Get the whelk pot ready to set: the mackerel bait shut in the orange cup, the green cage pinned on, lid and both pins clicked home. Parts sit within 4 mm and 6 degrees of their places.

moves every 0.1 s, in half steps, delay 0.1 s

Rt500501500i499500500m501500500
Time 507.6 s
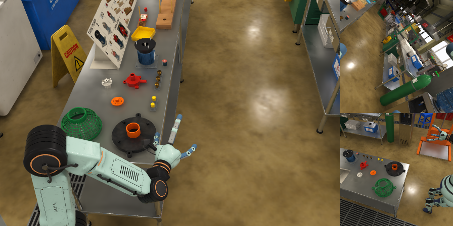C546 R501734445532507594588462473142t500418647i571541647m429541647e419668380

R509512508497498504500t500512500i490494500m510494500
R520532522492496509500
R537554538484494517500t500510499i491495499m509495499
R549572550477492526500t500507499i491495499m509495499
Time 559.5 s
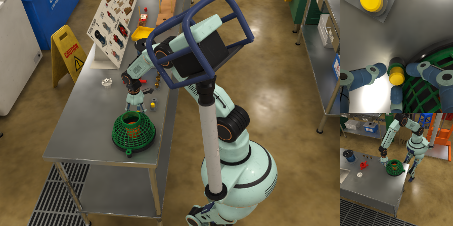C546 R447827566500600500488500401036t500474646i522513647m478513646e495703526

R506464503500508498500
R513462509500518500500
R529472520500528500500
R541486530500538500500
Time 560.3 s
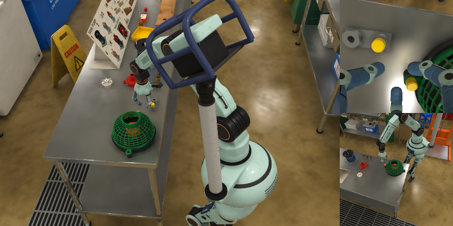C546 R459818574500600500449500414038t500473646i523513647m477514646e503697527

R543498531500524500500
R534500523
R520502514500502498500
hold
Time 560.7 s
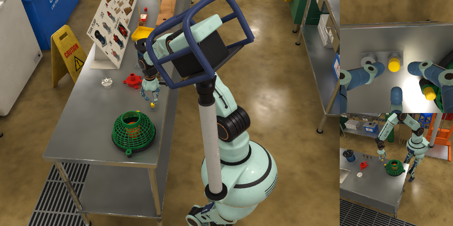C546 R468818581500600500437500423038t500473646i523513647m477514646e508696530

hold
hold
R494524501
R491548504
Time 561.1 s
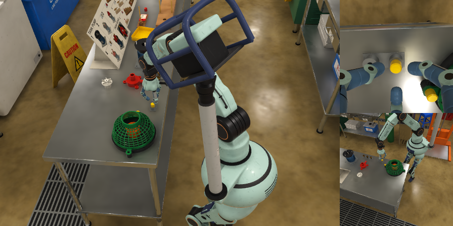C546 R468818581501600500437501423038t500473646i523513647m477514646e508696530

R491550504
R496538501
R498520500
R500508500
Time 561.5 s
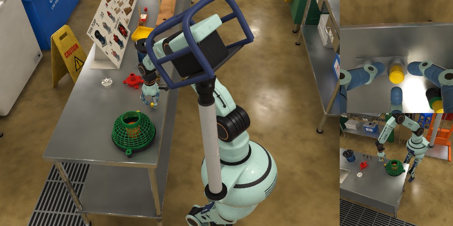C546 R467828581501600500437501423038t500473646i523513647m477514646e504702534

hold
hold
Rt500505500i495497500m504497500
Rt500511500i490494500m509494500
Rt500511500i489494500m509494500
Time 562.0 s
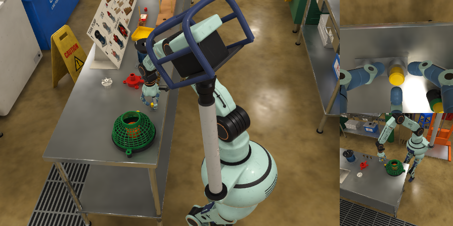C546 R466828581501600500437501423036t500474646i523513647m477513646e504703534

Rt500505500i498499499m505498500
Rt500505498i492496496m507496497
Rt500512493i483490489m516491490
Rt500516491i477487486m522487486
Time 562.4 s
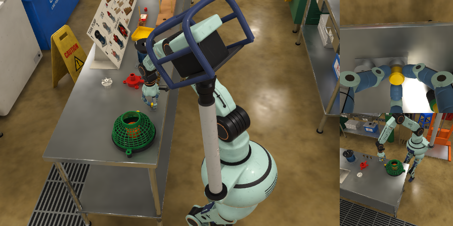C546 R466828581501600500437501423019t500483646i516509646m484509647e504703534

hold
Rt500515492
Ri478489486m521488486
R500496500t500516492m522488486
R500482500t500516491i477488485
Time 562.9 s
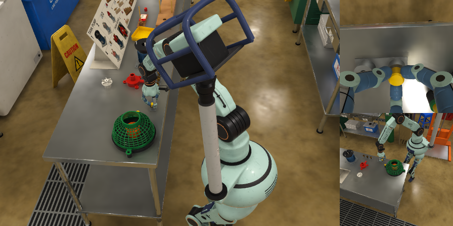C546 R466828581501600500437501423016t500485645i514507645m486508645e504703534

R498462498t500517491m523487485
R495442485500504500500i476488485
R490428469500506500500t500517490i476488484m523486484
R483416452500510500500
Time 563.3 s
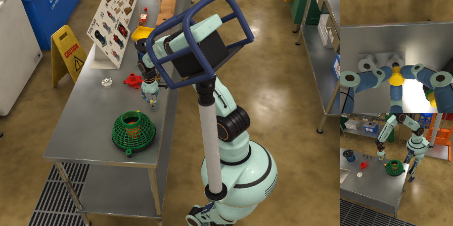C546 R466821580501600500436501423015t500485645i514507645m486508645e506698531

R480412437500514500500
R474412426500516500500
R471418417498516500500
R467434406498516500500
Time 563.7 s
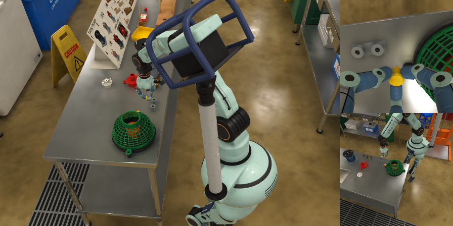C546 R461802567500600501429501430015t500485645i514507645m486508645e511686518

R465450399498518500500
R462466393498520500500
R461476388498520500500
R461488386498518500500
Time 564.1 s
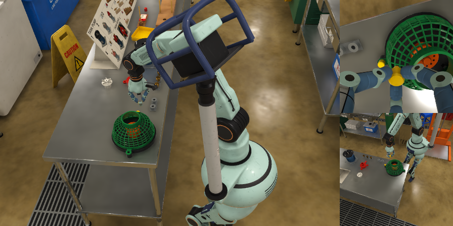C546 R454790546501600501420501440015t500485645i514507645m486508645e515679506

R461498386498518500500
R461514388498516500500
R460530390498516502500
R466554404498516502500
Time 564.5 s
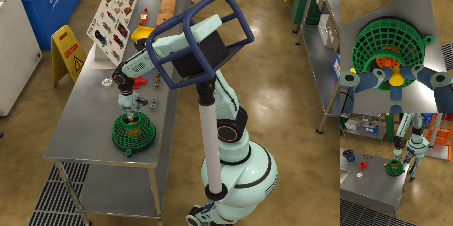C546 R445790522501600501413502451015t500485645i514507645m485508645e513678497

R473576421498514500500
R481596443498510500500
R487602465
R495586485500502502500
